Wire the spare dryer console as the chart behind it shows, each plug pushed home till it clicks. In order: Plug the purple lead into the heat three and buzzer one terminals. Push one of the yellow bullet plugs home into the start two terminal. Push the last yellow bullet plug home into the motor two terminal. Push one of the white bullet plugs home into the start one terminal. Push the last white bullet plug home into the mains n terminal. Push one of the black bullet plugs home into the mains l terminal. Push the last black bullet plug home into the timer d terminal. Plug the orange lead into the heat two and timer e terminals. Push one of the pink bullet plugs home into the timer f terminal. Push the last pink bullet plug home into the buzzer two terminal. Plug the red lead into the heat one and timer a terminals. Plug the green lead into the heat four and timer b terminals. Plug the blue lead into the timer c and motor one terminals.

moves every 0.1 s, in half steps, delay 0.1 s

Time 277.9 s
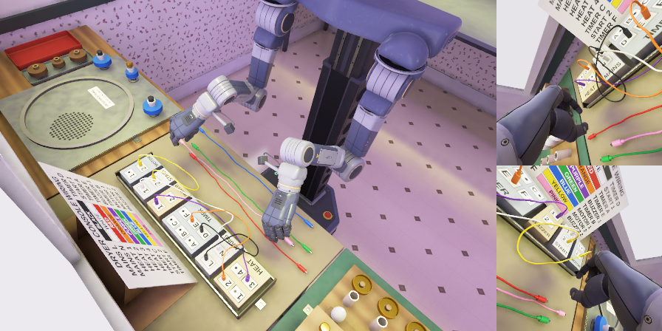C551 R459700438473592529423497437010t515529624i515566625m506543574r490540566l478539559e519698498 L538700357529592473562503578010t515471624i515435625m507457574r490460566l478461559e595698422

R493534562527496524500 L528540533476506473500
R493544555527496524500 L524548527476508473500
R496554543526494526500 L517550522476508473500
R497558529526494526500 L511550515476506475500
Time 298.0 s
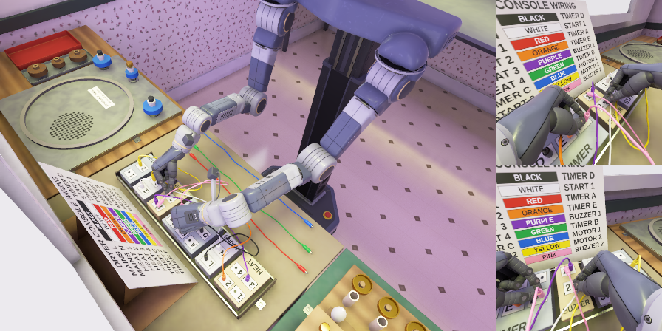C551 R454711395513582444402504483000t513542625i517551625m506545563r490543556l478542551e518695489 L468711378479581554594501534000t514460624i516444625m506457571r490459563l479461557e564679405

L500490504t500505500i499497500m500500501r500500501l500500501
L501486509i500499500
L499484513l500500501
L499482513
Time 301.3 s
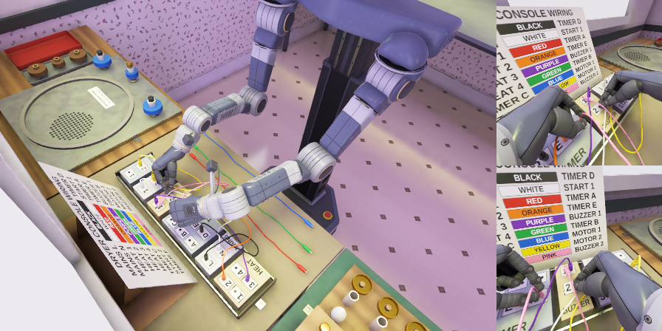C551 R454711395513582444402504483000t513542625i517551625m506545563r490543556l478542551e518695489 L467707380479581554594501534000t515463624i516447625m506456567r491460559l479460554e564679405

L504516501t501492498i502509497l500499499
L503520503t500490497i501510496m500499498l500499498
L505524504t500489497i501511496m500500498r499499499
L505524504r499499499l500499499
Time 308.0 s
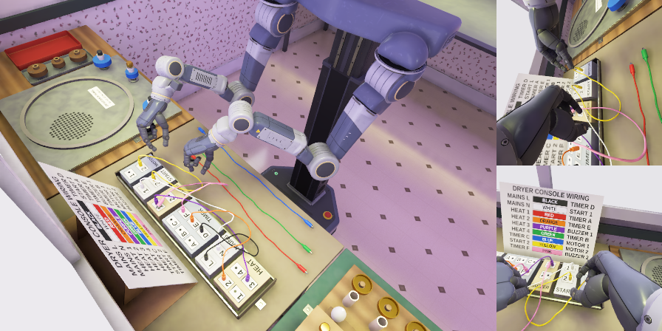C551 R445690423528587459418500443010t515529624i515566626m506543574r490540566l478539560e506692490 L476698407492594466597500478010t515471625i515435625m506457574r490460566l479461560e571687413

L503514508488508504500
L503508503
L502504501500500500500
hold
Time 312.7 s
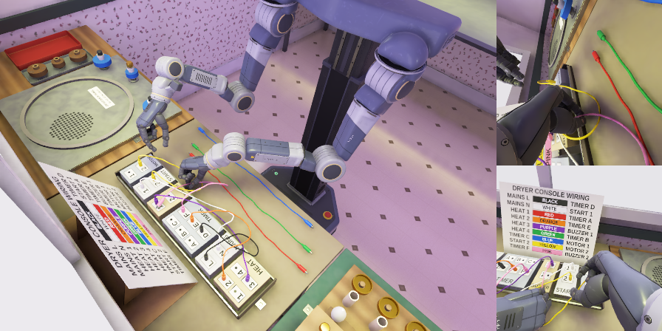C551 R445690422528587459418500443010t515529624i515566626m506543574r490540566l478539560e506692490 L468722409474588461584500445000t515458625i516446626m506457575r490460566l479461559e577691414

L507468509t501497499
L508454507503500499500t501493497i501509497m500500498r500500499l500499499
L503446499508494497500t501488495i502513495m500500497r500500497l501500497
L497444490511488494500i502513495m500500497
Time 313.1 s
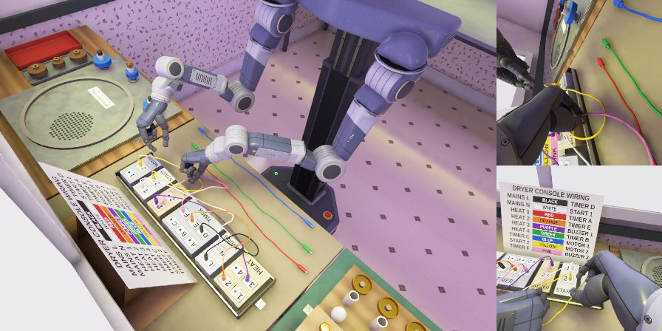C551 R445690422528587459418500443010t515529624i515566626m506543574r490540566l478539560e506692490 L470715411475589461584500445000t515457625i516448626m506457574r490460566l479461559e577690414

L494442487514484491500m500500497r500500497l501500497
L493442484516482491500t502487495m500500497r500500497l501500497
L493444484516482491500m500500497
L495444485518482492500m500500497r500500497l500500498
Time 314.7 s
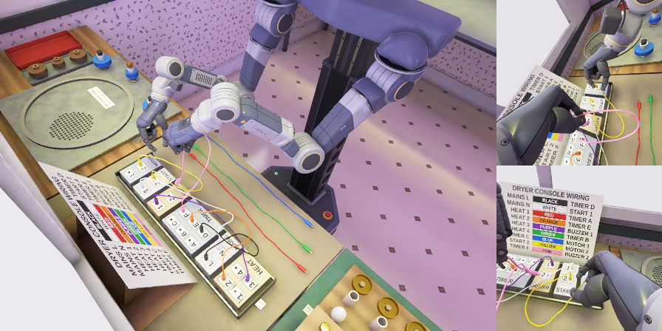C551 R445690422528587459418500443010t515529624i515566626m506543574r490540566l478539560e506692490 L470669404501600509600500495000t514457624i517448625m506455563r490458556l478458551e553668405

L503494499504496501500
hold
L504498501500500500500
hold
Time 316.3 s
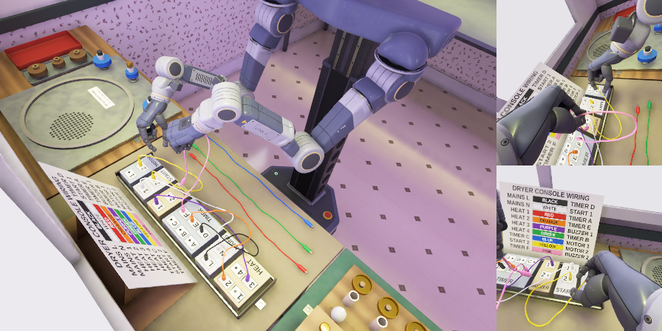C551 R445690422528587459418500443010t515529624i515566626m506543574r490540566l478539560e506692490 L470668403500599514600500499000t514457624i517448625m506455563r490457556l478458550e552668405

R507496473502474505500
R509494461501466507500i500501500
R510494454501462507500
R510494452501462507500
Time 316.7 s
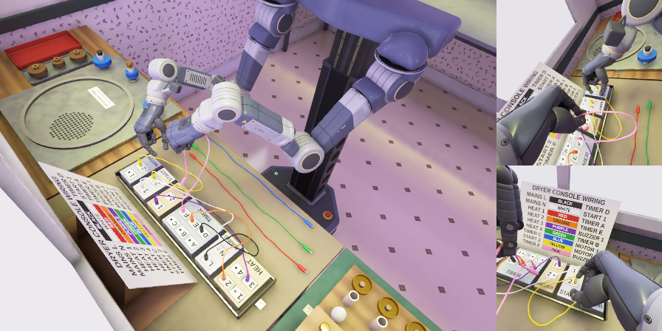C551 R446689417533588466430498428013t515527624i515566626m506544574r490540566l478539560e501689487 L470668404500599514600500499000t514457624i517448625m506455563r490457556l478458550e552668405

R512494453501464509500
R514494454499464508500
R516496455500464506500
R520500456500464506500
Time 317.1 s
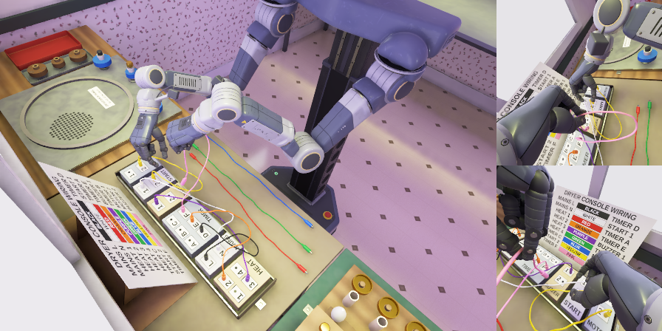C551 R448689406536590477454496411013t515527624i515567626m506544574r490540566l478539560e494683481 L470668403500599514600500499000t514457624i517448625m506455563r490457556l478458550e553668405

R528506462499464508500
R533510470497468507500
R536512480499478504500
R535514488499488502500
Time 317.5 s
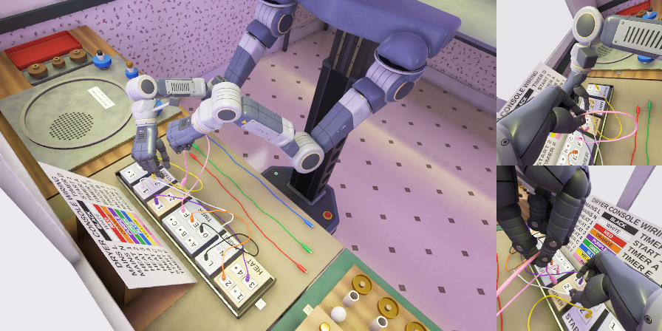C551 R454690398536592487480494402013t515527624i515567626m506544574r490540566l478539560e491679476 L470668403500599514600500499000t514457624i517448625m506455563r490457556l478458550e553668405

R531514493
R523510496
R515508500
R511504500
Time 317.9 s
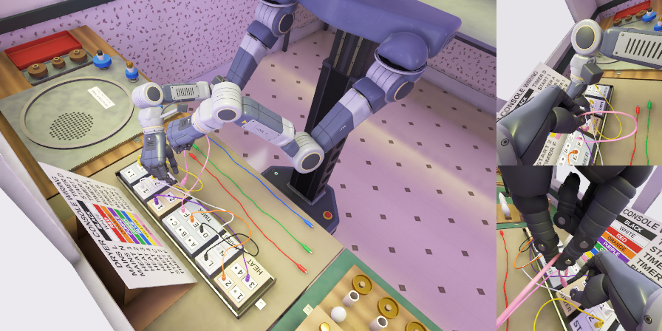C551 R460693396536593488485493401013t515527624i515567626m506544574r490540566l478539560e493680476 L470668403500599514600500499000t514457624i517448625m506455563r490457556l478458550e553668405

hold
hold
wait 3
R510502502499498497500t500501500
R519506501498498495500i500499500
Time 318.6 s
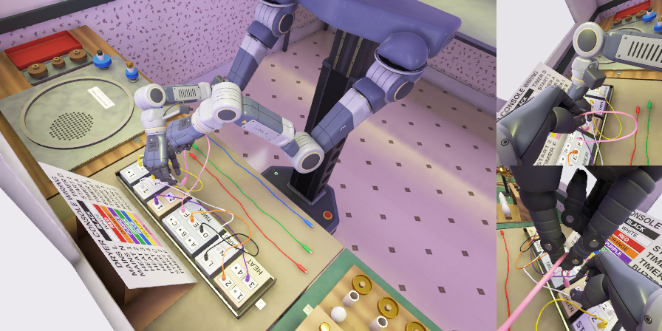C551 R461694396536593488485493401013t515527624i515567626m506544574r490540566l478539560e494681477 L470668403500599514600500499000t514457624i517448625m506455563r490457556l478458550e553668405

R522508500497498497500t501506499i501494499m500500499r500500499l501500499
R520506499t500501500i500499500m500500501r500500501
R518504499m500500501
R513504499m500500501r500500501
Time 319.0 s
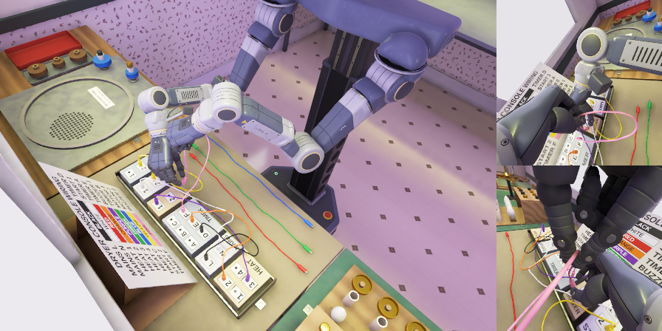C551 R465696396539591487486492401008t515531624i516563625m506544574r490540565l479539559e496683477 L470668403500599514600500499000t514457624i517448625m506455563r490457556l478458550e553668405

R509502499
hold
hold
Rt500505500i500496500
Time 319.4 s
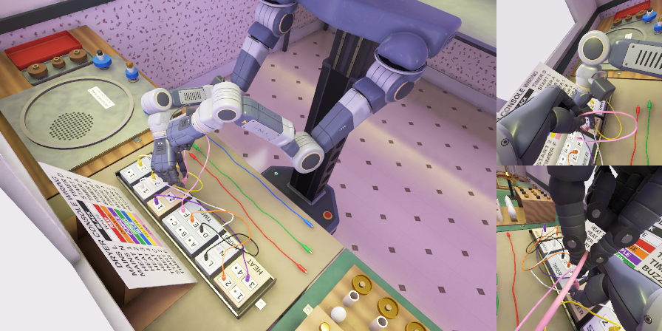C551 R467696395538591487486492401011t515529624i515566626m506543575r490540566l479539559e497684478 L470668403500599514600500499000t514457624i517448625m506455563r490457556l478458550e553668405

Ri500495500
Rt500505500i500495500
Rt500505500i501494500
Rt500504500i501495500
Rt500505500i501494500
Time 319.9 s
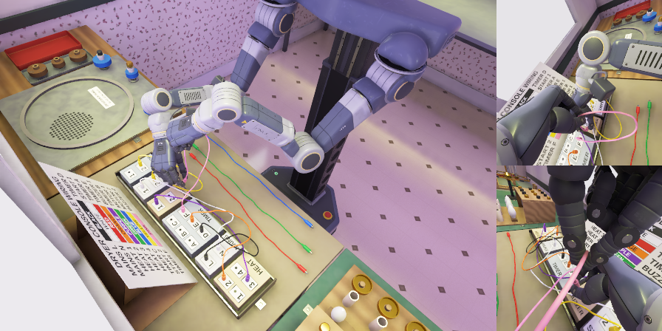C551 R467696395539591487486492401002t515534625i516560626m506543575r490540566l479539559e497684478 L470668403500599514600500499000t514457624i517448625m506455563r490457556l478458550e553668405

Rt500503499i500496499m500500499
Rt501508497i501491496m500500497r500500498l500500499
Rt501513495i502487494r500500497l500500497
Ri502487495m500500497l501500497
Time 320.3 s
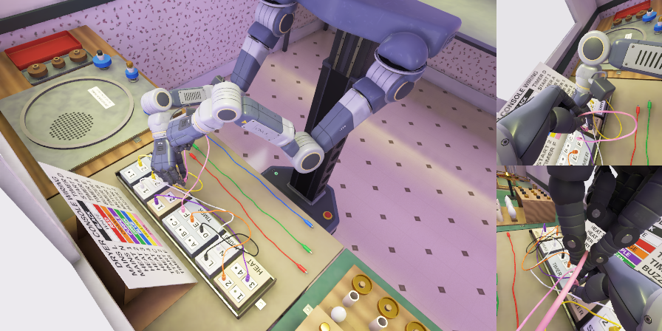C551 R467696395539591487486492401000t515535625i516558626m506544574r490540566l479539559e497684478 L470668403500599514600500499000t514457624i517448625m506455563r490457556l478458550e553668405

Rt501514496m500500497r500500497
Rm500500497r500500497l501501497
Rt502513496m500500497
Rm500500497r500500497
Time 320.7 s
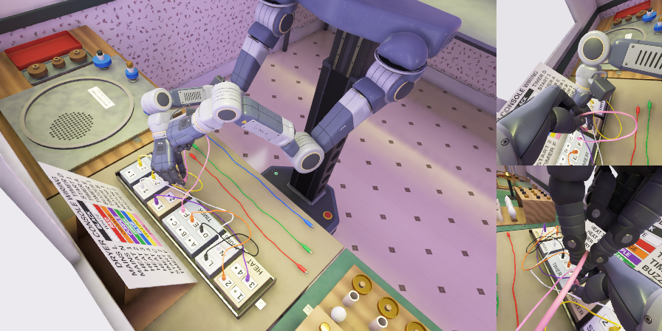C551 R466696395539591487486492401000t515536624i516558626m506544570r490540562l479539556e497684478 L470668403500599514600500499000t514457624i517448625m506455563r490457556l478458550e553668405

Rm500500497r500500497l500500498
hold
Ri502486495m500500497r500501497l500500498
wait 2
Rm500501498r500501499l500501499
hold
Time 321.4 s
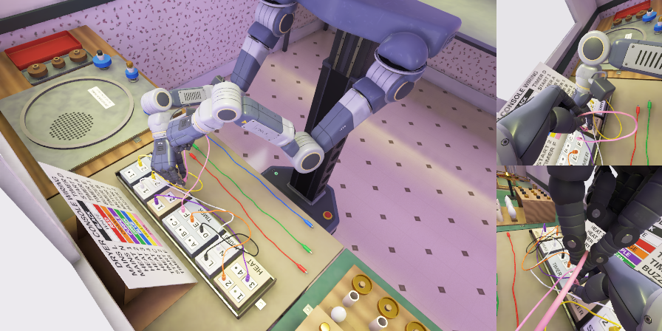C551 R467696395539591487486492401000t515536624i516558626m507545564r490541557l479540551e497684478 L470668403500599514600500499000t514457624i517448625m506455563r490457556l478458550e553668405

hold
Rt502515494i503485494m500500499r499501499l500501500 L510504502496502500500t502484494i503516494
Ri503484494 L519508506493506501500t502483494
Rr499502499 L535518510489512500500i503517493
L545526512485516500500
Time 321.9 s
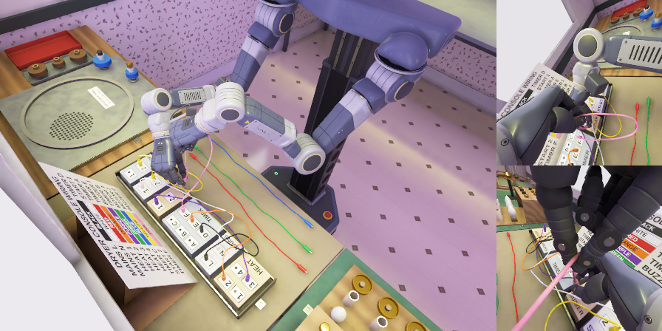C551 R466696395539591487486492401000t515537624i516558626m507545563r490542556l478542551e497684478 L472669404500600510600500495000t514457624i518449626m506455563r490457556l478458550e554670405

L548536510484516502500
L543542511484514502500t503483493
L535546510484516502500
L527544509484516502500
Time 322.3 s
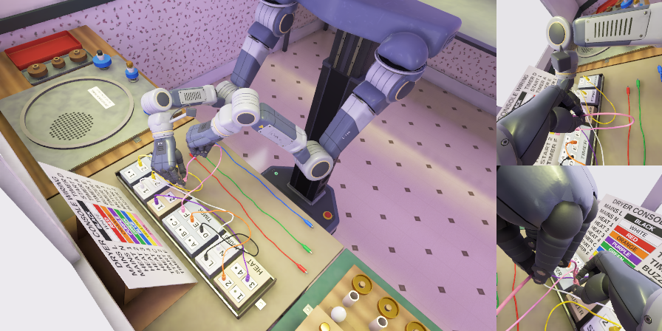C551 R467696395539591487487492401000t515537624i516557626m507545563r489543556l478542551e497684478 L482678406499600497599500484000t513457624i518449626m506455563r490457556l478458550e562678406

L520538508484516502500
L515530506484514502500t503484494
L511520504488510504500t503491496i501509496m500501503r500501502l500501501
L507512503492508503500t502504499i499497499m500502507r500501504l501501503
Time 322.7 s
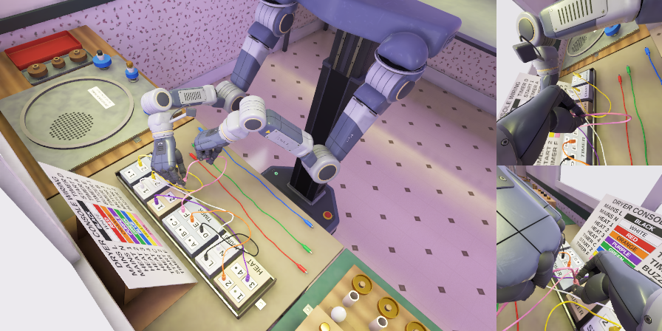C551 R467696395539591487486492401000t515537624i516557626m507545563r489543556l478542551e497684478 L486686407496599486596500472000t513457624i518449626m506455563r490457556l478458550e569684408

Lt501513500i498488500m500501507r500503507l501502507
Lt501513500i498487500m500500506r500502508l501501505
Lm500500506l500501503
L502496501i499495500m500501504l500500502
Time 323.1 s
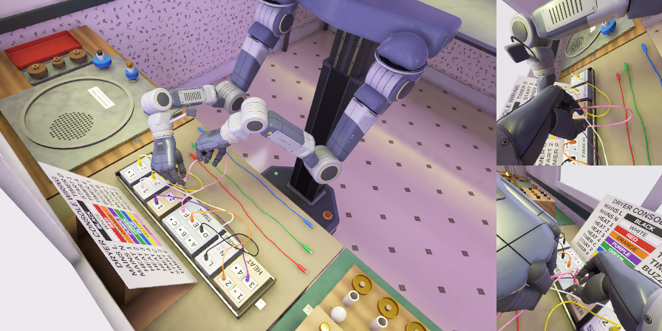C551 R467696395539591487486492401000t515537624i516557625m507545563r489543556l478542551e497684478 L486687407495598483595500470006t515468624i516438625m506456571r490460564l479460557e571686409

L504486501m500500502
L509474499m500500501r500500501l500500502
L518456492
L532446480
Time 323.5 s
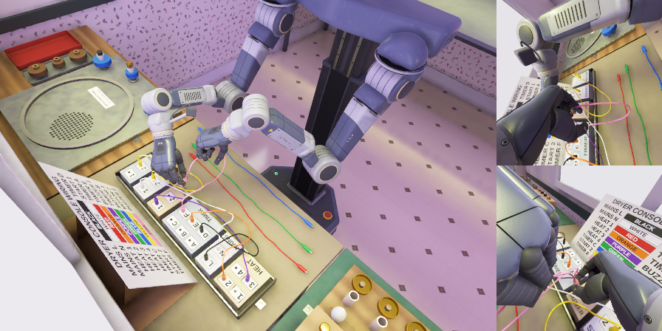C551 R467696395539591487486492401000t515537624i517557625m507545563r489543556l478542551e497684478 L487683406495598483595500470010t515471624i515435625m507457574r490460566l478460558e570685408

L549464464l501500501
L561490449
L567504445496494500500
R502498501500502500500 L568508443490486503500
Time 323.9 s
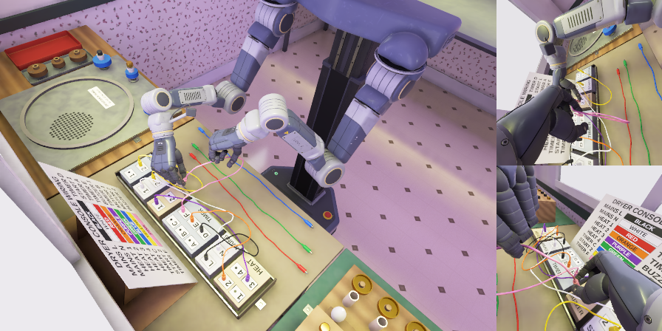C551 R467696395539591487486492401000t515537624i517557625m507545563r489543556l478542551e497684478 L498677397494598483596500471010t515471624i515435625m507457574r490460566l479461559e572684404

R499498502501508498500 L567508447486480503500
R497498501500516496500t503515495 L566508449483474504500
R491498501499524493500 L564508448481472503500
R487496501499532491500 L565508446480472501500
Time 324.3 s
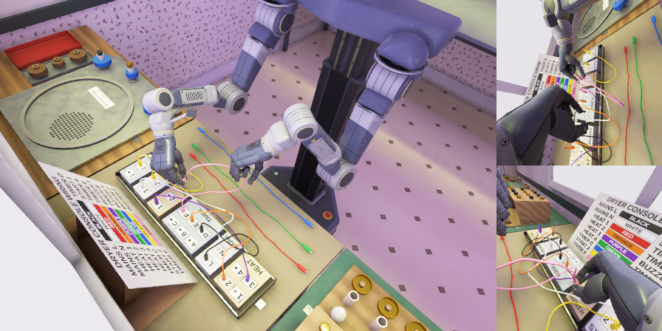C551 R466696395540590484478492403000t516537624i517557625m507545563r489543556l478542551e498685478 L513679384495596471599501487010t515471624i515435625m507457574r490460566l479461559e582690407

R485496500499534491500 L565510446478470500500
R483496500499534491500 L565510446478470500500
R482496501499534491500t501515495i502484494 L562508447479472498500
R484498502497536490500 L562510447479472498500
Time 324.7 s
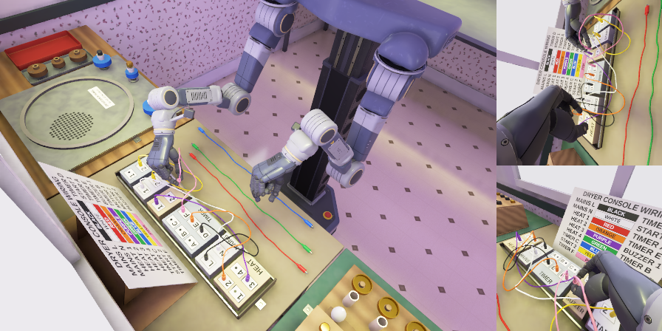C551 R462695395540587473453495412000t516536624i517557625m507545563r489543556l478542551e502687480 L527681371503590456600502509010t515471624i515435625m507457574r490460566l479461559e592695413

R485496500496536490500 L562514447480470496500
R487496501497534492500 L560520447481470494500
R485498500497534492500 L557530450481472494500
R485502500495534491500 L554542453481472494500
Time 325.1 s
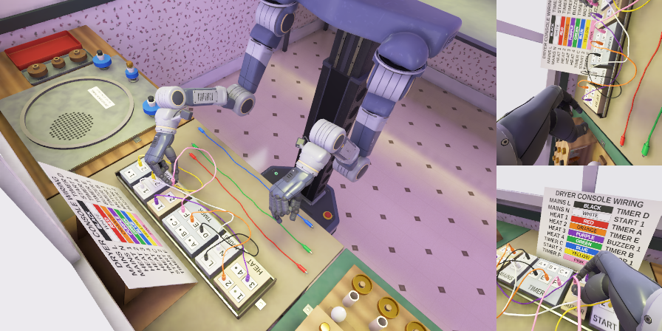C551 R458695394537584460430497428000t515536624i516557625m507545563r489543556l478542551e505690482 L541685359516582446595502531010t515471624i515435625m507457574r490460566l479461559e599698421

R487506501494534493500 L546552456480470492500
R490510504494536493500 L539562462480470492500
R492510503492536493500 L530572469482472491500
R494514504492536493500 L523578475482472491500
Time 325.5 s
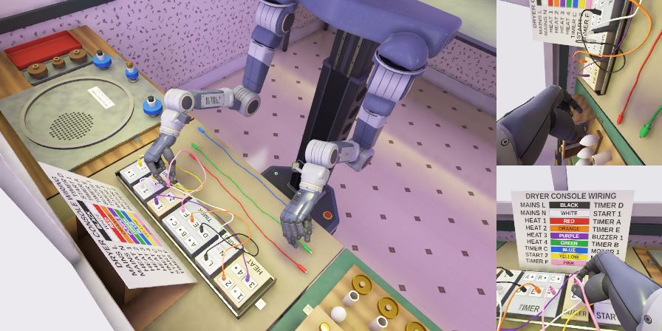C551 R455697394530579447413499450000t515536624i516557625m507545563r489543556l478542551e510692484 L552697349534573440585502552010t515471624i515435625m507457574r490460566l479461559e606700433

R498518506493534495500 L514578482483472489500
R502518505491534494500 L508574490484472487500
R502516505491536494500 L501560496485476490500
R504518506491536496500 L499546497488480493500
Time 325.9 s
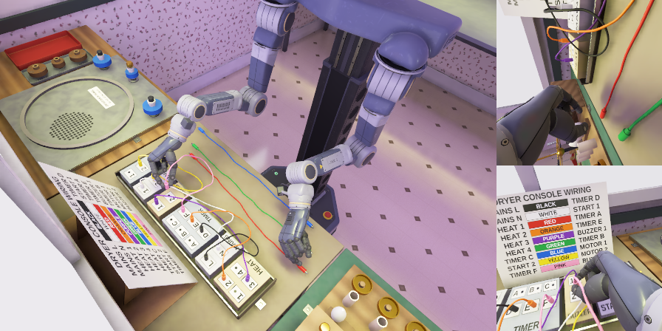C551 R454700394517574436403501475000t515536624i516557625m507545563r489543556l478542551e517695488 L555714345553561441573503568010t515471624i515435625m507457574r490460566l479461559e609699437

R505518504493530497500 L500530500
R505516504494522498500 L501516503499496497500
R502516505496512499500 L501506503
R500516504
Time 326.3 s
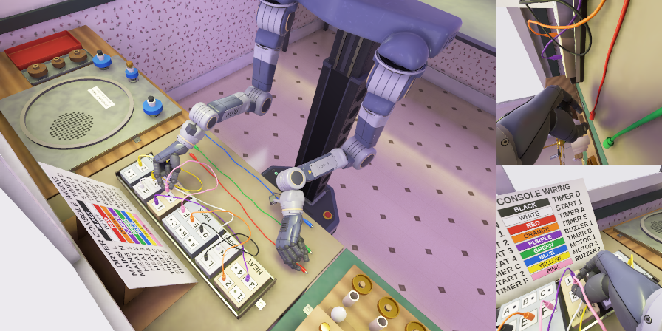C551 R454704395505571430400502495000t515536624i516557625m507545563r489543556l478542551e522697491 L555720345559557443568503574010t515471624i515435625m507457574r490460566l479461559e608699435

R499512502
R501508503
R501504503
R501502503 L502500501
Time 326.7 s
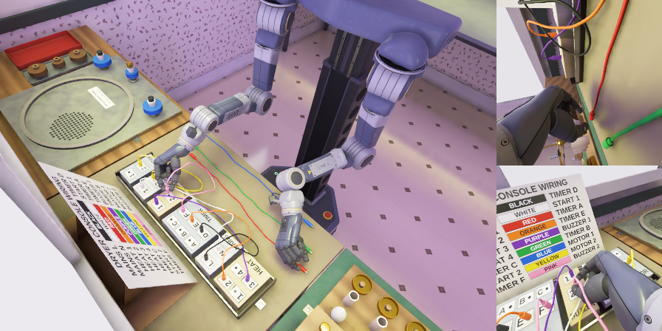C551 R454707395505571429400502495000t515536624i516557625m507545563r489543556l478542551e523697492 L555720345559557443568503573010t515471624i515435625m507457574r490460566l479461559e608700435

hold
hold
hold
hold
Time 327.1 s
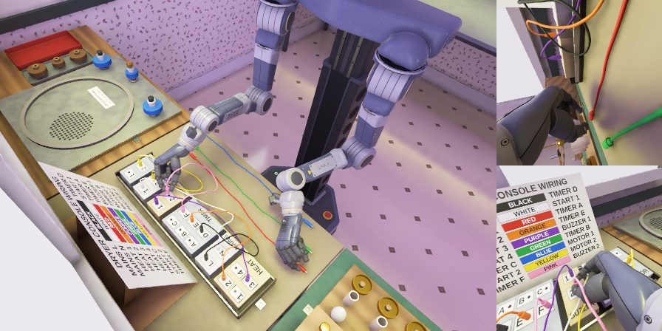C551 R454707395505571429400502495000t515536624i516557625m507545563r489543556l478542551e523697492 L555720345559557443568503573010t515471624i515435625m507457574r490460566l479461559e608700435

hold
hold
L501498503
hold
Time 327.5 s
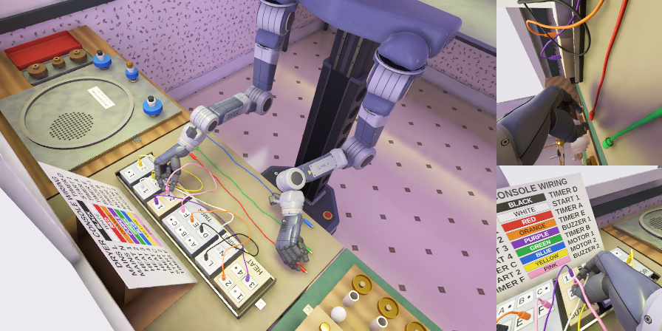C551 R454707395505571430400502495000t515536624i516557625m507545563r489543556l478542551e523697492 L555720345559557443568503573010t515471624i515435625m507457574r490460566l479461559e608700435

L499498502
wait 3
R499502502
R499504502501500503500
R499506502
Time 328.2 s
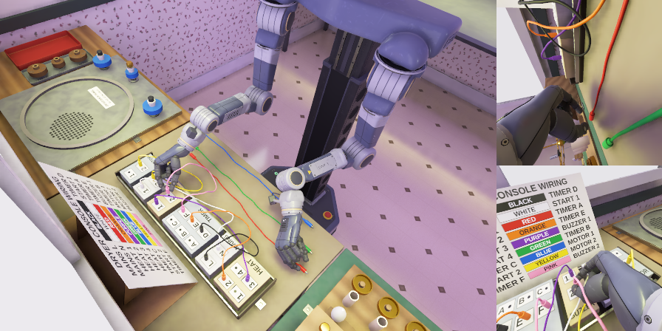C551 R454707395505571430400502495000t515536624i516557625m507545563r489543556l478542551e523697492 L555720345559557443568503573010t515471624i515435625m507457574r490460566l479461559e608700435

R502506501
R502506501
R502504501
R501504503
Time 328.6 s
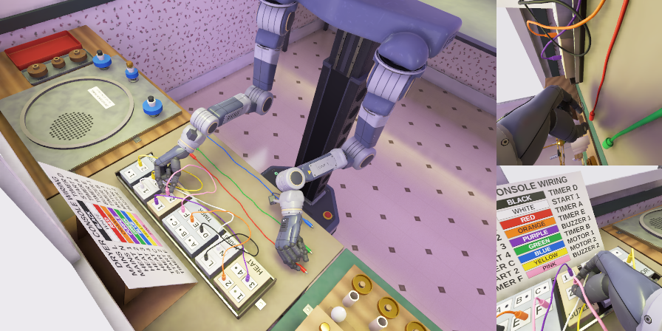C551 R453709395504571430400501495000t515536624i516557625m507545563r489543556l478542551e523697493 L555720345559557443568503573010t515471624i515435625m507457574r490460566l479461559e608700435

R501506503
R501510503
R501514503
R501514503
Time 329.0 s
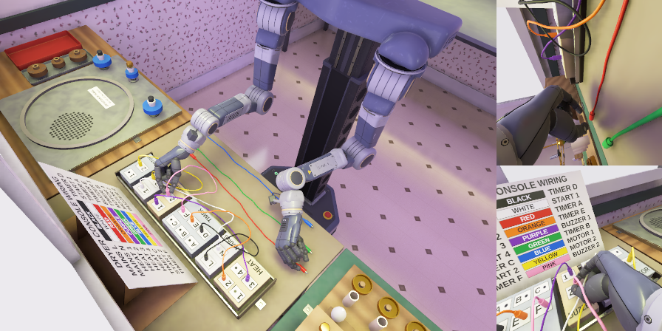C551 R454710395504571430400501495000t516536624i516557625m507545563r489543556l478542551e523697493 L555720345559557443568503573010t515471624i515435625m507457574r490460566l479461559e608699435

R501516503
hold
hold
R504514501t500517494i503483493
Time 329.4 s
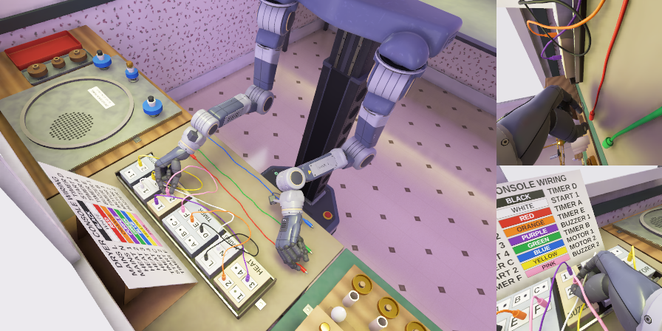C551 R453710395504570429400501495000t517536624i516557625m507545563r489543556l478542551e524697493 L555720345559557443568503573010t515471624i515435625m507457574r490460566l479461559e608699435

hold
R502516501t500518494i503482493
R502516501
hold
